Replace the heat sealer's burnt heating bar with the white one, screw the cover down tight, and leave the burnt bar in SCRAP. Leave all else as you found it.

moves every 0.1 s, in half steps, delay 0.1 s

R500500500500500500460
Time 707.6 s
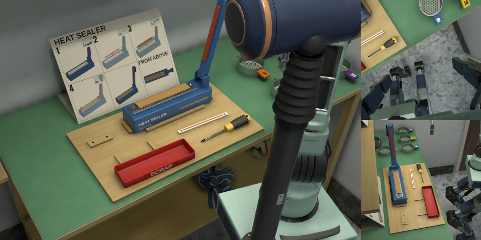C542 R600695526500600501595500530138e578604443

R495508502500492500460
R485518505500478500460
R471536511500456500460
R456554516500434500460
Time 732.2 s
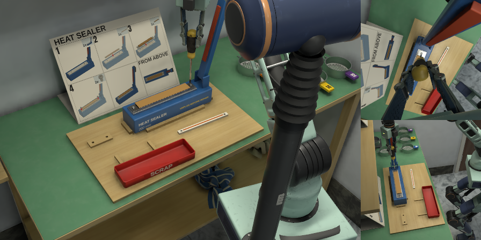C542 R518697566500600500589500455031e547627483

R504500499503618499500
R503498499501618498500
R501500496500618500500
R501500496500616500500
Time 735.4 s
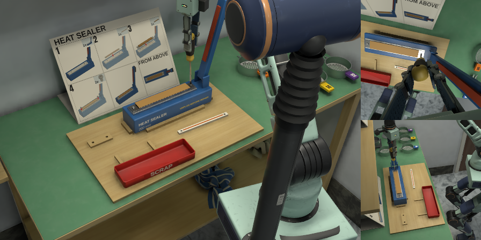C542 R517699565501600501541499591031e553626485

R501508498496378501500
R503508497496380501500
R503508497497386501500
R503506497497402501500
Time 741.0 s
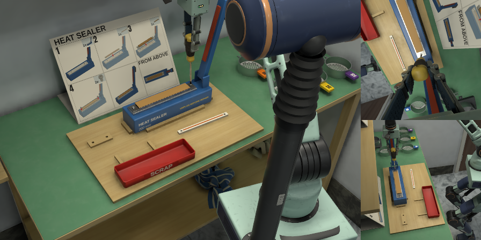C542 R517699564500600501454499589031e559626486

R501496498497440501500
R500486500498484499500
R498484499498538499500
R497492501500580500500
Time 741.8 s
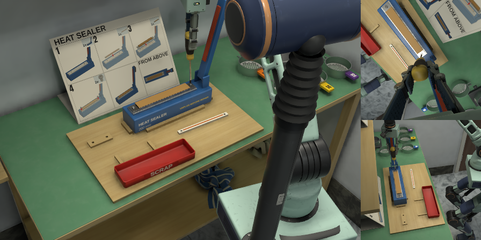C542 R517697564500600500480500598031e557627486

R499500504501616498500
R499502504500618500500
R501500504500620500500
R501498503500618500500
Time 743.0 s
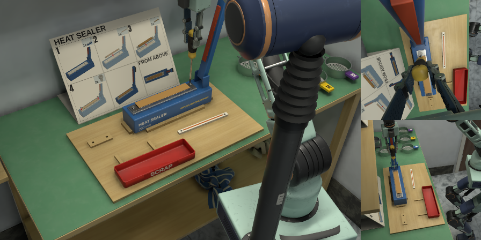C542 R518697566500600500561500421031e546627483

R501500496500618500500
R501500496502618501500
R501498496503608499500
R501500496501594498500
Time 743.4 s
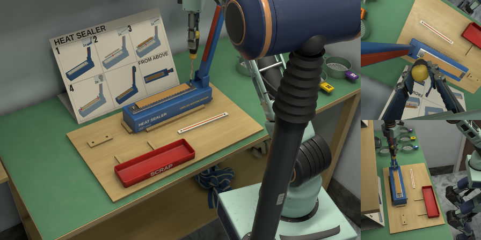C542 R519697565500600500467500406031e543627480

R501512498500558500500
R500520500500522500500
R500514500
hold
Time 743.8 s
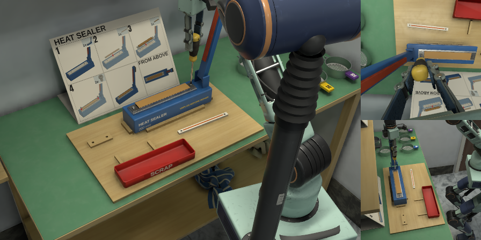C542 R519699564500600500436500424031e540627479

hold
R499506502498458499500
R499506504498414499500
R499506504497392501500
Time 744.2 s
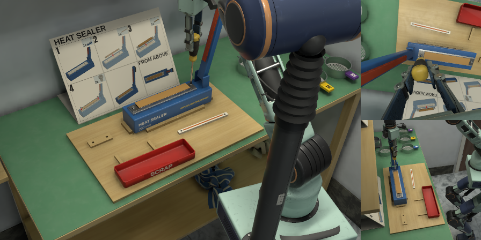C542 R519699565500600500445500416031e541628480

R499506504499384502500
R499506504499380502500
R497506503497380501500
R497506503497380501500
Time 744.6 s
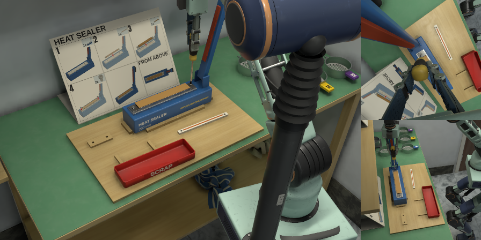C542 R518699565501600501536500407031e544627481

R496508501497378501500
R496508501497378501500
R496508501497380501500
R496508499497380501500
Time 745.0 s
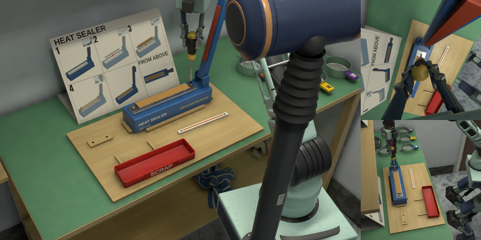C542 R518699566501600501595499470031e548627483

R496508499497380501500
R497508497497380501500
R497508497497378501500
R499508496497378501500
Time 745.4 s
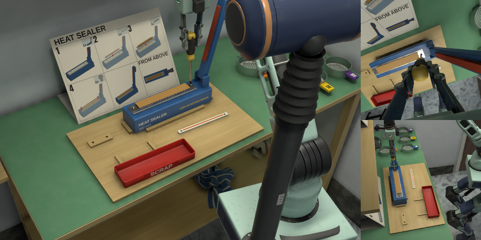C542 R517699565501600501583499556031e552627484

R499508497496380501500
R499508497496380501500
R501508496496378501500
R503508497497380501500
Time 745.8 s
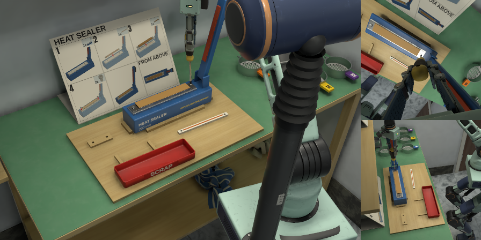C542 R517699565501600501509499600031e555627486

R503508497497380501500
R503508499497386501500
R503506499497402501500
R501496498497440501500
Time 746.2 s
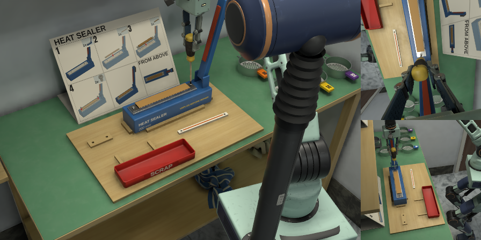C542 R517699564500600501430500572031e560627487

R500486500498484499500
R498484499500536500500
R497494501500580500500
R497500501500604500500
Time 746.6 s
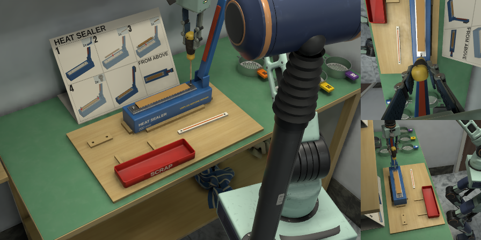C542 R517697564500600500433500575031e560627487

R497500501500614500500
R499498502503616499500
R499498504503618499500
R499498504500618500500
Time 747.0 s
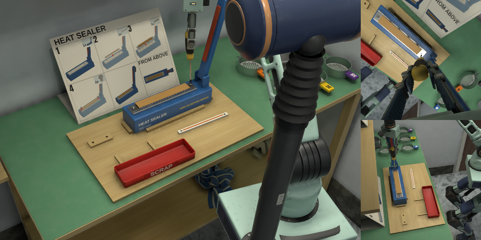C542 R517697564500600500513500599031e557626486

R501500504500620500500
R501500504500620500500
R501500503502618501500
R504500501501618498500
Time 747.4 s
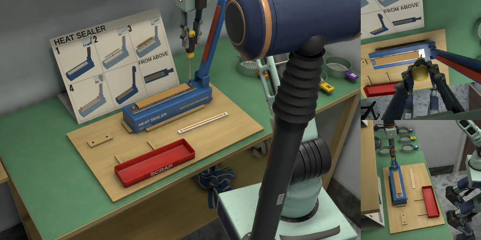C542 R517697565500600500586500551031e553627485

R504498501500618500500
R501500503500618500500
R504500501501616498500
R504500499503618499500
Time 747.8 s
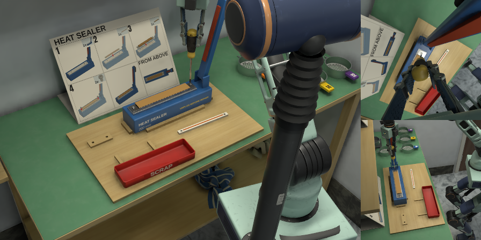C542 R517697566500600500594500465031e549627484

R504500499503618499500
R503498497502618501500
R501498498500618500500
R503498497500618500500
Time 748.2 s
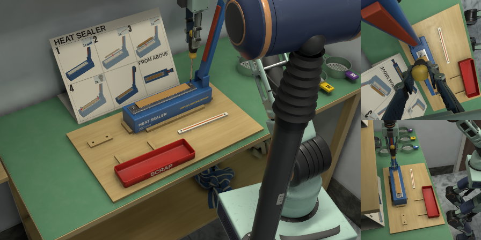C542 R518697565500600500542500409031e546627482

R503500497500616500500
R501500496503610499500
R499502497501596498500
R499512497500558500500
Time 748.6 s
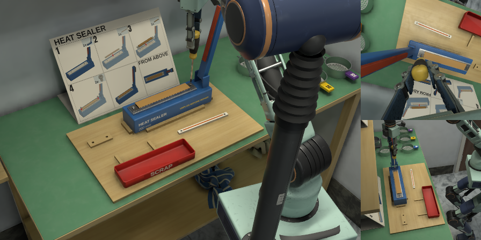C542 R519697565500600500450500414031e542627480

R502520501500520500500
R502514501
hold
hold
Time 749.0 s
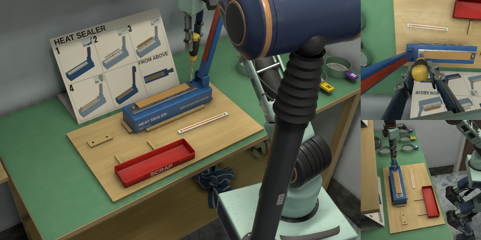C542 R519699565500600500436500423031e541628480

R499506502500450500500
R499506504500400500500
R499506504498382499500
R499506504497380501500
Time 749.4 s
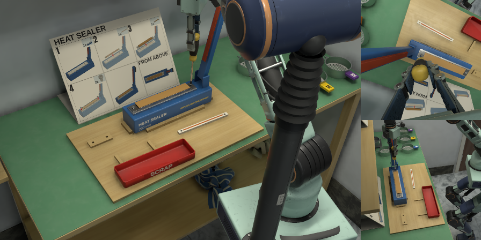C542 R519699565500600500467501406031e542627480

R499506504497380501500
R497506503497380501500
R495508502497380501500
R496508501499378502500
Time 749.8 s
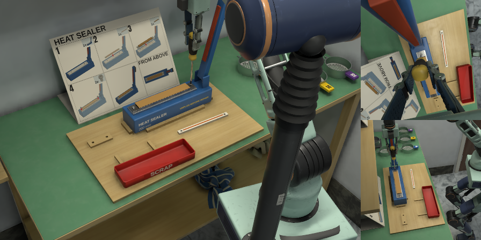C542 R518699566501600500562500421031e546627483

R496508501497378501500
R496508501497378501500
R496508499497378501500
R497508497497380503500
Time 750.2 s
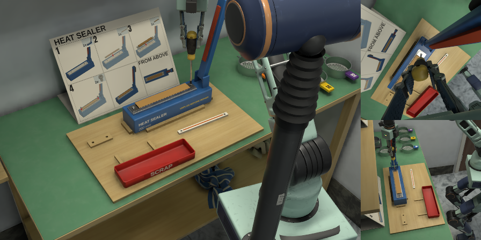C542 R517699566501600501599499488031e549627484

R497508497497380501500
R497508497497380501500
R497508497497378501500
R499508497496380501500
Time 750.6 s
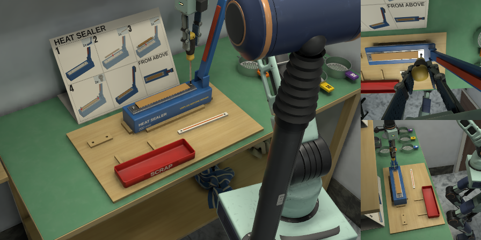C542 R517699565501600501563499577031e553626485

R499508496497378501500
R501508496497378501500
R501508496497380501500
R503508499496378501500
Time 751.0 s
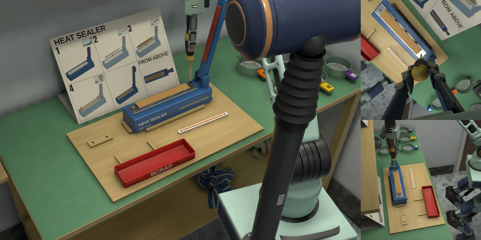C542 R517699564500600501490499600031e557626486

R503508499497378501500
R503508499497378501500
R504508499497380501500
R504506501497388501500
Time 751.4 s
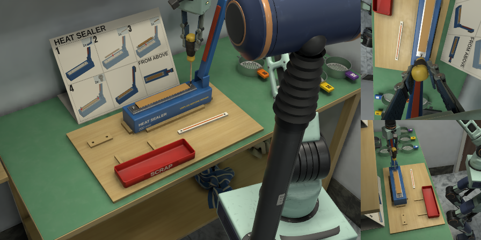C542 R518699564500600501410500545031e562627488

R502496501498428499500
R500486500
R500484500500494500500
R500492500
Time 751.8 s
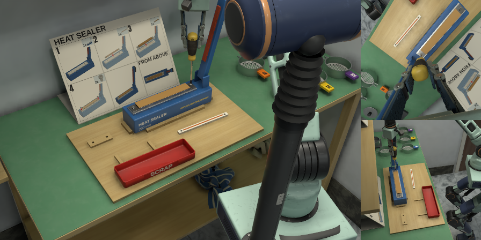C542 R518697564501600500400501504031e564628489

hold
hold
R500496500500532500500
R498494499500564500500
R496492499500586500500
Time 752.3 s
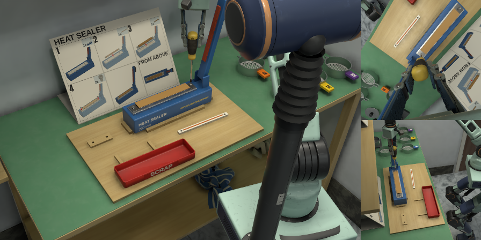C542 R518697564500600500401500512031e564628489

R496490499500600500500
R496490499502606501500
R492492497501606498500
R478494490501608498500
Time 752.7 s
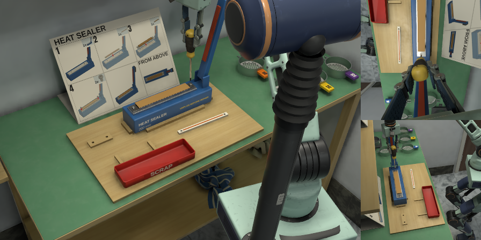C542 R517695564500600500433500574031e560627487

R464498483501606498500
R457498476500608500500
R456500474502608501500
R456500474500608500500
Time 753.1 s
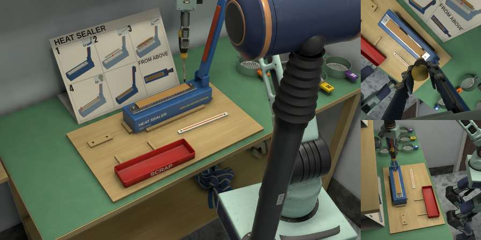C542 R512694561500600500498500600031e554626484

R456500476500606500500
R457502476500608500500
R458500475502608501500
R458498475502608501500
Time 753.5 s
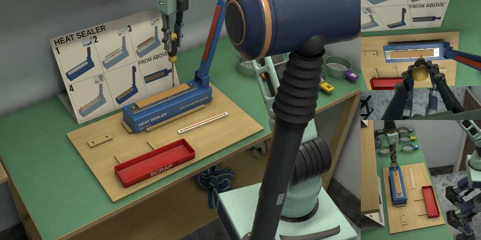C542 R501694555500600500578500563031e547625481

R458500475500608500500
R461502473500608500500
R461500473500608500500
R459498473502608501500
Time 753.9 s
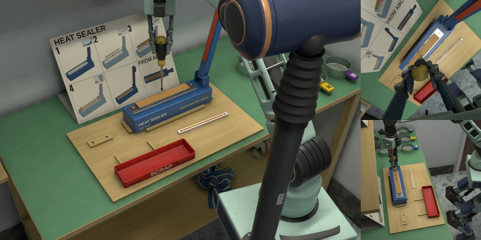C542 R492694549500600500599500486031e540625476

R459500473502606501500
R459500471500606500500
R458502468500608500500
R453506466500608500500
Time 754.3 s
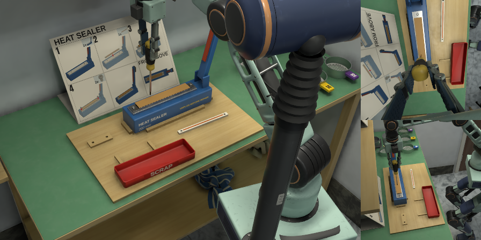C542 R484694544500600500566500425031e534626472

R449508463502604501500
R454508467502588501500
R464506475500564500500
R481504487500536500500
